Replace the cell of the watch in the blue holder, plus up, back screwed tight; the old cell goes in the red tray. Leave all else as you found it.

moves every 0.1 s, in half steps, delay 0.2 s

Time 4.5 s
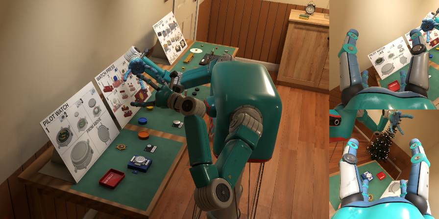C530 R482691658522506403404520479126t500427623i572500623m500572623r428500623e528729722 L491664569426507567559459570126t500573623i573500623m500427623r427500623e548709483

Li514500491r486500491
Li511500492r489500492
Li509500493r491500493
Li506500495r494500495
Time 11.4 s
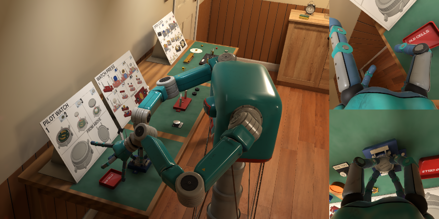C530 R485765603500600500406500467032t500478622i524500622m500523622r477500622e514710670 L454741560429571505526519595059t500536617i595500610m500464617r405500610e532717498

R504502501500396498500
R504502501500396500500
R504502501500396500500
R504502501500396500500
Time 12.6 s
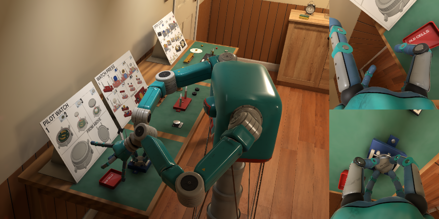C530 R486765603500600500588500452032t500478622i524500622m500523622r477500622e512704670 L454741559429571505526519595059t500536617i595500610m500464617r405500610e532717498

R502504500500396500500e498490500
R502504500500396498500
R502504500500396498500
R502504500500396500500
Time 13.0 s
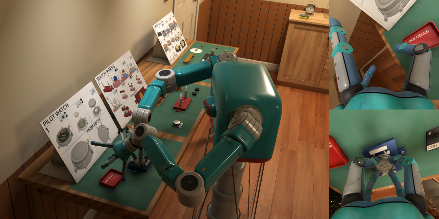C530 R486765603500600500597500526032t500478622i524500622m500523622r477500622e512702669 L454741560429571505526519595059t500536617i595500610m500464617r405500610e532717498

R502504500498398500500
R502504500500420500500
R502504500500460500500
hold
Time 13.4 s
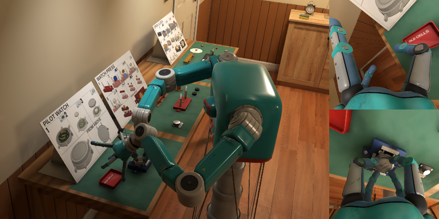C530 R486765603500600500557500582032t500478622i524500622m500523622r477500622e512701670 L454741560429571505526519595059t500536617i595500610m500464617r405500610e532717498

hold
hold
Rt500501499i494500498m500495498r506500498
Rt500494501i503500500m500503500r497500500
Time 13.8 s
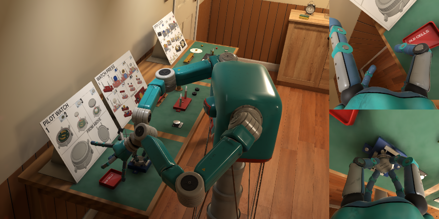C530 R486765603500600500553500585032t500478622i524500622m500523622r477500622e512701670 L454741560429571505526519595059t500536617i595500610m500464617r405500610e532717498

Rt500489501i509500501m500510501r490500501
Rt500488501i510500501m500511501r489500501
Rt500489501i511500501m500511501r488500501
Rt500496501i506500501m500505501r495500501
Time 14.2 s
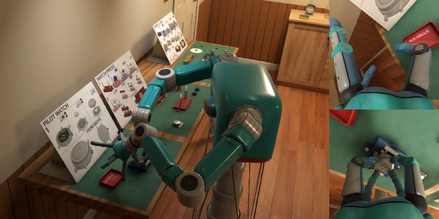C530 R486766603500600500553500585046t500470623i529500623m500530623r470500623e512701670 L454741559429571505526519595059t500536617i595500610m500464617r405500610e532717498

Ri502500500m500501500
R502496500500506500500t500501500r501500500
R502496500500544500500i499500500r501500500
R502496500500586500500e499500496
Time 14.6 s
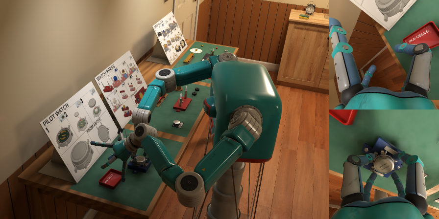C530 R486766603500600500554500584055t500465623i535500623m500534623r465500623e512702670 L454741559429571505526519595059t500536617i595500610m500464617r405500610e532717498

R502498500500606500500
R500498500500610500500
R502498500500610500500
R502498498502610500500
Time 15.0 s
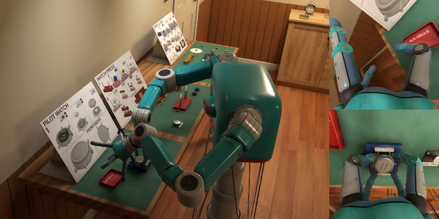C530 R486766603500600500596500527054t500466623i534500623m500534623r466500623e512702670 L454741559429571505526519595059t500536617i595500610m500464617r405500610e532717498

R502496498502610500500e502502498
R502496500502608502500
R502496500500610502500
R502498500500610500500
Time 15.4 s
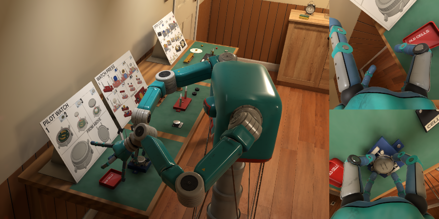C530 R486766603500600500585500448054t500466623i534500623m500534623r466500623e512704670 L454741559429571505526519595059t500536617i595500610m500464617r405500610e532717498

R500498500500610500500
R500498500500610500500e500504498
R502498498500610500500
R502496500502610500500
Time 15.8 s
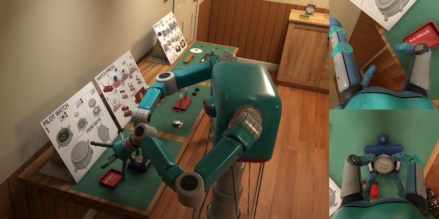C530 R486766603500600500530500405054t500466623i534500623m500534623r466500623e513706670 L454741559429571505526519595059t500536617i595500610m500464617r405500610e532717498

R504498501502610500500
R502498500500608502500
R502496498500608502500
R502498500500610500500e502508498
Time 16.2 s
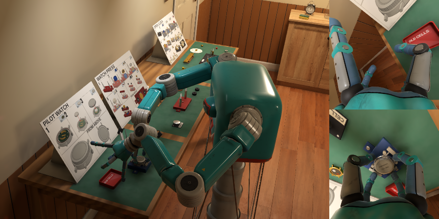C530 R486766603500600500442500419054t500466623i534500623m500534623r466500623e514708670 L454741559429571505526519595059t500536617i595500610m500464617r405500610e532717498

R500498500500610500500
R500496500500610500500
R502496500500610500500
R502498500502610502500
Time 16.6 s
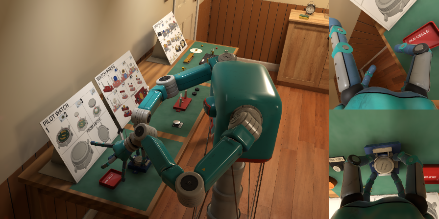C530 R486766603500600500401500487054t500466623i534500623m500534623r466500623e514710669 L454741559429571505526519595059t500536617i595500610m500464617r405500610e532717498

R502498500502610502500e505512497
R502498498500610500500
R502498500500608500500
R502498500500608502500
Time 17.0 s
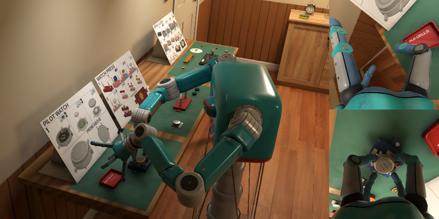C530 R486766603500600500423500564054t500466623i534500623m500534623r466500623e516714669 L454741559429571505526519595059t500536617i595500610m500464617r405500610e532717498

R502496500500610502500e505514497
R502496500500602500500
R502496500500564500500
R502498500500524500500
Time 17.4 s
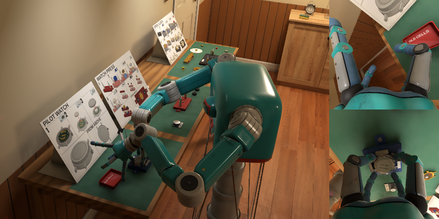C530 R486766603500600500492500600054t500466623i534500623m500534623r466500623e517717668 L454741560429571505526519595059t500536617i595500610m500464617r405500610e532717498

hold
hold
Rt500504500i496500500m500496500r504500500
Rt500508500i492500500m500492500r508500500
Rt500504499i494500499m500495499r506500499
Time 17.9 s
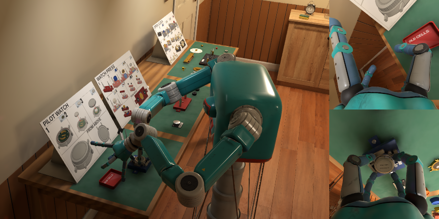C530 R486766603500600500503500600054t500466623i534500623m500534623r466500623e518718668 L454741559429571505526519595059t500536617i595500610m500464617r405500610e532717498

Rt500502500i498500500m500498500r503500500
Rt500504500i498500500m500496500r505500500
Rt500503501i500500501
Rt500504500
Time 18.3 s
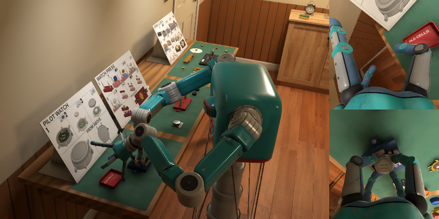C530 R486766603500600500503500600043t500472623i529500623m500528623r472500623e518718668 L454741559429571505526519595059t500536617i595500610m500464617r405500610e532717498

Rt500502499i496500499m500498499r503500499
Rt500505498i490500497m500493498r507500497
Rt500505498m500492497r508500497
R502498500500492500500i493500497
R502498500500454500500t500505498i494500498
R502502500500414500500t500504499i493500498m500494498r507500498
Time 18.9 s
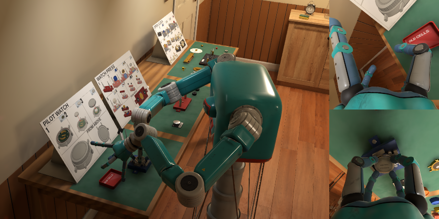C530 R486766603500600500502500600037t500475623i526500623m500525622r475500622e517717668 L454741559429571505526519595059t500536617i595500610m500464617r405500610e532717498

R502502500500396500500t500504499i492500498m500492498r509500497
R502502498500390500500t500504499i490500497m500491497r510500497e491480502
R502502498500390500500t500505498i489500496m500490496r511500496
R502502498500390500500m500489496r512500496
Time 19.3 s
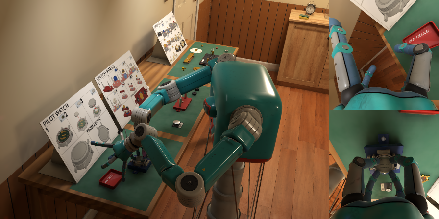C530 R486766603500600500444500583032t500478622i525500622m500524622r477500622e516714669 L454741560429571505526519595059t500536617i595500610m500464617r405500610e532717498

R502502498500390500500 L502498498
R502502498500390498500
R502502498500390498500
R502504498500388500500
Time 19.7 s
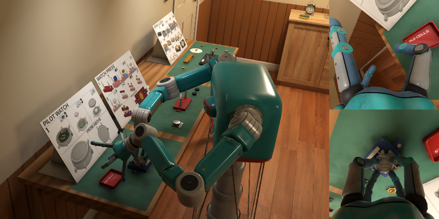C530 R486765603500600500403500526032t500478622i524500622m500524622r477500622e515712669 L455741560429571505526519595059t500536617i595500610m500464617r405500610e532717498

R504504499498388500500e493486503
R504504499500390498500
R504504499500390498500
R504504499500390498500
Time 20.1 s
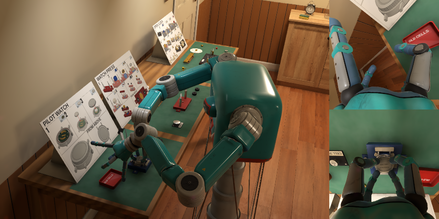C530 R485765603500600500421499439032t500478622i524500622m500524622r477500622e513708670 L455741559429571505526519595059t500536617i595500610m500464617r405500610e532717498

R504504501500390500500
R504504501500390498500
R504504501500388498500
R504504501500388498500
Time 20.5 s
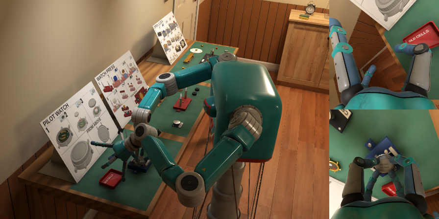C530 R485765603499600500480500402032t500478622i524500622m500524622r477500622e513706670 L455741559429571505526519595059t500536617i595500610m500464617r405500610e532717498

R504504501500390498500e498488500
R504504501500390498500
R504504501500390500500
R504504501500390500500
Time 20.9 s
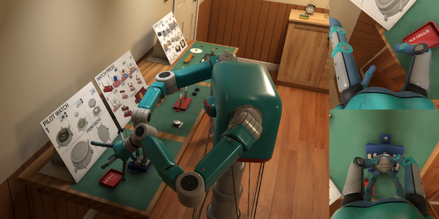C530 R485765603500600500566500425032t500478622i524500622m500524622r477500622e512703670 L455741559429571505526519595059t500536617i595500610m500464617r405500610e532717498

R504504501502390500500
R504504501502388498500
R504504503500388498500
R502504502500390500500e498492500
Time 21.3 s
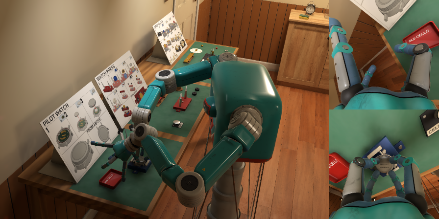C530 R486765603499600499599500486032t500478622i524500622m500524622r477500622e512703670 L455741559429571505526519595059t500536617i595500610m500464617r405500610e532717498

R502504500500390500500
R502504500500398500500
R502504500502436500500
R502504500502476500500
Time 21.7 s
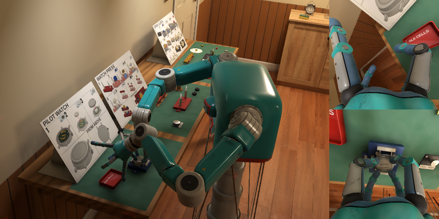C530 R486765603500600499571500570032t500478622i524500622m500524622r477500622e512701670 L455741559429571505526519595059t500536617i595500610m500464617r405500610e532717498

R502504500500494500500
hold
hold
hold
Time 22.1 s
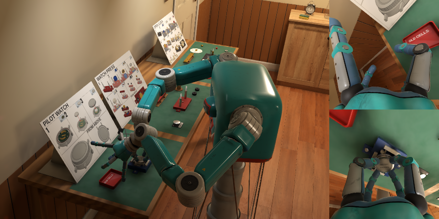C530 R486765603500600499557500583032t500478622i524500622m500524622r477500622e512701670 L455741559429571505526519595059t500536617i595500610m500464617r405500610e532717498

Rt500501500i493500498m500494498r506500498
Rt500494501i502500500m500503500r497500500
Rt500489502i509500501m500509501r490500501
Rt500487502i510500501m500511501r489500501
R502504500t500489501i511500501m500512501r488500501
Rt500496500m500505501r494500501
Ri502500500r498500500
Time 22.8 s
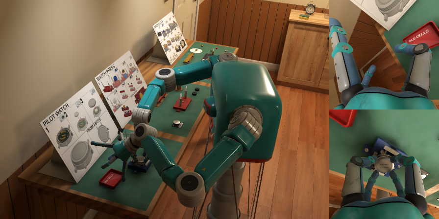C530 R486766603500600500556500583046t500470623i529500623m500529623r471500623e512701670 L455741559429571505526519595059t500536617i595500610m500464617r405500610e532717498

R502496500500508500500t500501500i499500500m500499500
R502498500500542500500r501500500
R502498500500580500500
R502498500502598500500e501502496
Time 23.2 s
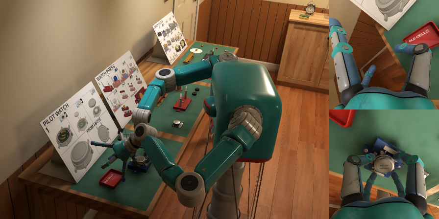C530 R486766603500600500562500579055t500466623i535500623m500534623r465500623e512701670 L454741559429571505526519595059t500536617i595500610m500464617r405500610e532717498

R502496500502600500500
R502496498500602500500
R502498500500602500500
R502498500500602502500
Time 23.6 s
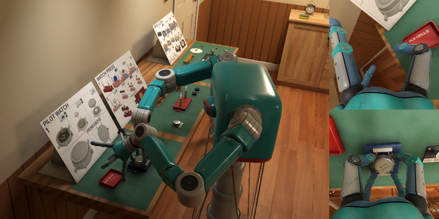C530 R486766603500600500596500528054t500466623i534500623m500534623r466500623e512702669 L454741559429571505526519595059t500536617i595500610m500464617r405500610e532717498

R502496500502602502500e500502500
R502498500502600500500
R500498500500600500500
R500498500500602500500
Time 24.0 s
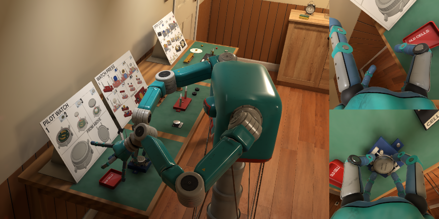C530 R486766603500600500589500454054t500466623i534500623m500534623r466500623e512704670 L454741559429571505526519595059t500536617i595500610m500464617r405500610e532717498

R502496500500602500500
R502498498500602500500e502504500
R502498498500602500500
R502496500502602500500
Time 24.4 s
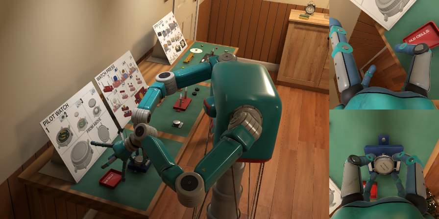C530 R486766603500600500523500403054t500466623i534500623m500534623r466500623e513706670 L454741559429571505526519595059t500536617i595500610m500464617r405500610e532717498

R502496500502602500500
R502498500500600502500
R502498500500594502500
R502498500500560500500
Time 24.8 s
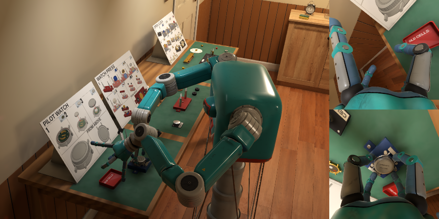C530 R486766603500600500450500414054t500466623i534500623m500534623r466500623e514708670 L454741559429571505526519595059t500536617i595500610m500464617r405500610e532717498

R502498498500522500500
hold
hold
Rt500505500i496500500m500496500r505500500
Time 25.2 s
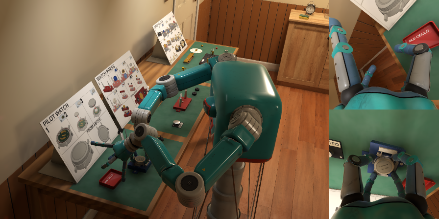C530 R486766603500600500422500437054t500466623i534500623m500534623r466500623e514709670 L454741559429571505526519595059t500536617i595500610m500464617r405500610e532717498

Ri490500500m500490500
Rt500505500i495500500m500495500r506500500
Rt500505500i495500500m500495500r506500500
Rt500505500i496500500m500500499r506500500
Rt500502499i496500499m500496499r504500499
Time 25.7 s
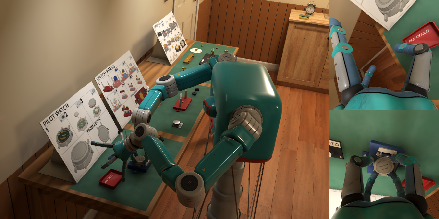C530 R486766603500600500423500437043t500472623i528500623m500528623r471500624e514709670 L454741559429571505526519595059t500536617i595500610m500464617r405500610e532717498

Rt500505498i491500497m500490497r509500497
Rt500508496i486500495m500485495r514500494
R502498500500492500500
R502498500500454500500i488500496m500488496e496488501
R502502502500414500500t500502499i495500498m500495498r506500498
R502502502500394498500i494500498m500494498r506500498
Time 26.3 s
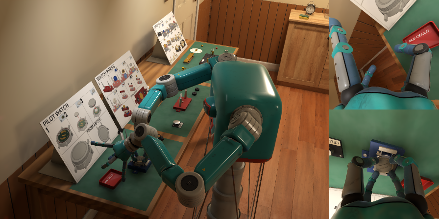C530 R486765603500600500432500426032t500478621i523500622m500523622r475500622e513708670 L455741559429571505526519595059t500536617i595500610m500464617r405500610e532717498

R502502502500388498500t500501500i493500498m500493498r508500498
R502502500500388500500t500503500i491500497m500491497r509500497
R502502500500388500500t500503499i490500496m500490496r510500496
R500504500500388500500
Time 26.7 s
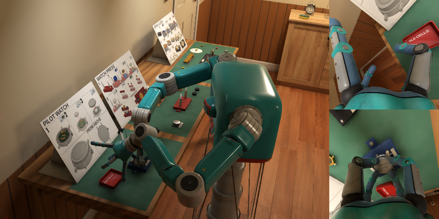C530 R486765603500600500496500400032t500478621i523500622m500523622r475500622e513706670 L455741559429571505526519595059t500536617i595500610m500464617r405500610e532717498

R500504500500388500500e498488500
R500504500500388500500
R500504500500388500500
R500504500500388500500
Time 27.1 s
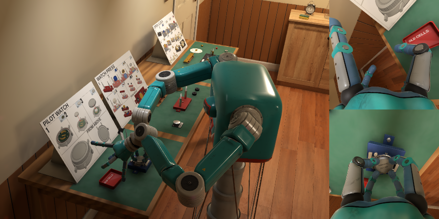C530 R486765603500600500577500437032t500478621i523500622m500523622r475500622e512703670 L455741559429571505526519595059t500536617i595500610m500464617r405500610e532717498

R500504500500388500500
R500504498500388500500
R502504498500396500500
R502504498500434500500
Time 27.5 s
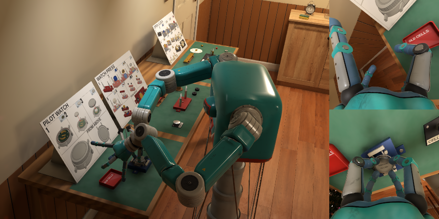C530 R486765603500600500599500514032t500478621i523500622m500523622r475500622e512702670 L455741559429571505526519595059t500536617i595500610m500464617r405500610e532717498

R502504500500474498500
hold
hold
Ri491500496
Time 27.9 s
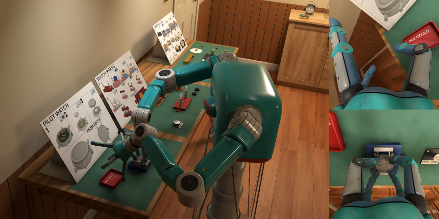C530 R486765603500600500590500543032t500478621i523500622m500523622r475500622e512702669 L455741559429571505526519595059t500536617i595500610m500464617r405500610e532717498

Rt500499500i495500498m500495498r506500498
Rt500494501i504500500m500503500r498500500
Rt500490502i509500501m500509501r492500501
Rt500489503i511500502m500510502r491500502
Rt500490503i511500502m500511502r490500502
Rt500496501i505500501m500505501r493500501
Rt500499500i501500500m500501500r498500500
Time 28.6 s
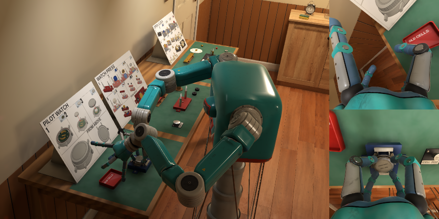C530 R486766603500600500590500543049t500468623i531500623m500531623r469500623e512702669 L454741559429571505526519595059t500536617i595500610m500464617r405500610e532717498

hold
R502500498t500501500r501500500
R502502498
Rr501500500
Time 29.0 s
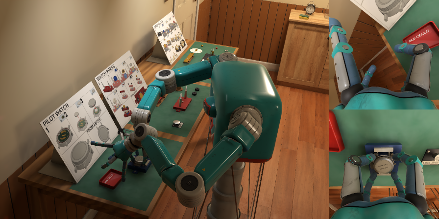C530 R486766603500600500590499543054t500466623i534500623m500533623r466500623e512702669 L454741559429571505526519595059t500536617i595500610m500464617r405500610e532717498

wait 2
Rt500506500i494500500m500495500r505500500
hold
Rt500506500m500495500r505500500
Rt500504500i494500500m500495500r505500500
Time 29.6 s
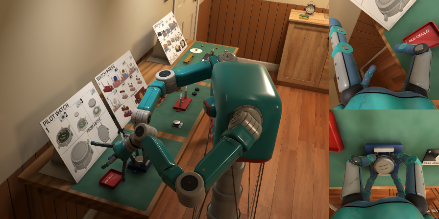C530 R486767603500600500590499543046t500471624i530500623m500530623r469500623e512703669 L454741559429571505526519595059t500536617i595500610m500464617r405500610e532717498

Rt500501500i497500500m500495500r505500500
R502498500i499500500m500499500r505500500
Rt500506498i494500498m500495498r505500498
Rt500509497i489500496m500491497r509500497
Rt500507498i492500497m500493498r505500498
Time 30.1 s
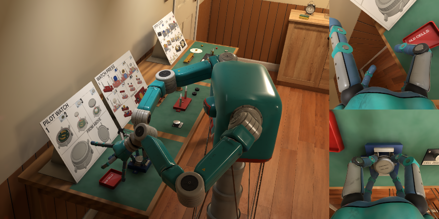C530 R486767603500600500590500543043t500472624i529500624m500528624r473500624e512703669 L455741559429571505526519595059t500536617i595500610m500464617r405500610e532717498

Rr505500498
R502496500
R502492500r506500498
R502482500
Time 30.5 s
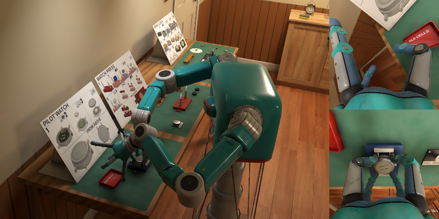C530 R486767603500600500590499543041t500473624i527500623m500528623r472500623e512703669 L454741559429571505526519595059t500536617i595500610m500464617r405500610e532717498

R502470500e495478505
R500462500
R500460500
R502468498
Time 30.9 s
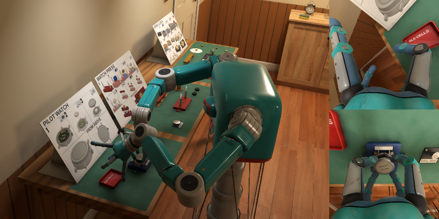C530 R486763603500600500590500543041t500473624i527500623m500528623r473500623e512700670 L454741559429571505526519595059t500536617i595500610m500464617r405500610e532717498

hold
hold
hold
hold
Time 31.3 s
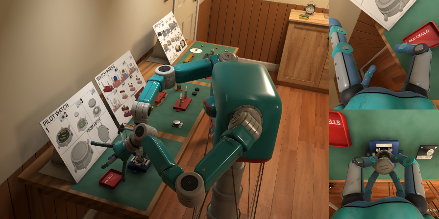C530 R486758603500600500590500543041t500473624i527500623m500528623r473500623e511697670 L454741559429571505526519595059t500536617i595500610m500464617r405500610e532717498

hold
R505496519499500504500 L514504515499500492500t500495496i501500499m500509494
R507496540499500506500 L524510533499500484500t500488494m500512494r499500499
R507498562499500508500 L533516551498500475500m500512496
R510498577500500510500 L542522561498500469500m500509498
R514496590500500512500 L549528568498500465500t500497499
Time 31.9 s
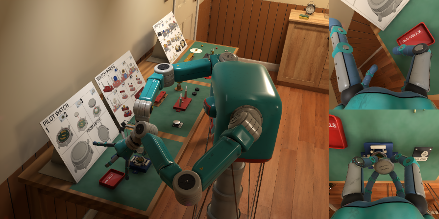C530 R486758610496600500590503543041t500473624i527500623m500528623r473500623e509697680 L459743566438578504528517595040t500527612i595500610m500473612r405500610e528718502

R516496601499500514500 L552530573499500463500t500498500m500504500
R515498606499500514500 L553530575497500461500t500498500m500502500e464518573
R515496606501500514500 L553528575497500461500t500497500e465506571
R515496604501500514500 L551528575497500461500t500496499m500502499e462482562
